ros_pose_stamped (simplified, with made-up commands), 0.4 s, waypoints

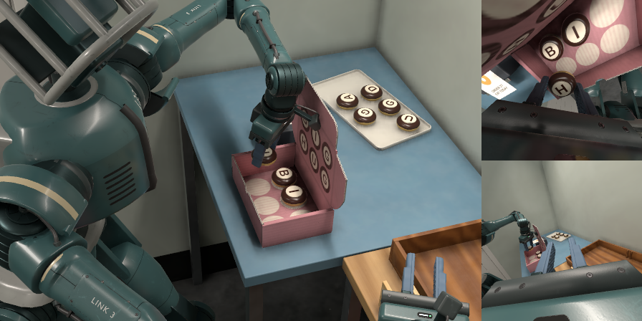R 624 -150 1124, -2 100 0, 100 2 1, 28. L 300 283 918, -21 7 -98, -29 -96 -1, 50. Base. Camera 541 -848 1877, -19 74 -65, 97 24 -1
right_pose: {position: {x: 0.6236, y: -0.1503, z: 1.1238}, orientation: {x: -0.492, y: -0.508, z: -0.497, w: 0.503}}
right_gripper: {position: 0.0276}
left_pose: {position: {x: 0.2995, y: 0.2826, z: 0.9184}, orientation: {x: -0.983, y: 0.146, z: 0.108, w: 0.021}}
left_gripper: {position: 0.0504}
base: {forward: 0.0000, left: 0.0000, turn_left: 0.000}

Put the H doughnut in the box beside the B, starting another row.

right_pose: {position: {x: 0.6232, y: -0.1502, z: 1.1253}, orientation: {x: -0.492, y: -0.508, z: -0.497, w: 0.503}}
left_pose: {position: {x: 0.3065, y: 0.2720, z: 0.9144}, orientation: {x: -0.984, y: 0.140, z: 0.112, w: 0.017}}
left_gripper: {position: 0.0500}
base: {forward: -0.0005, left: 0.0001, turn_left: 0.000}
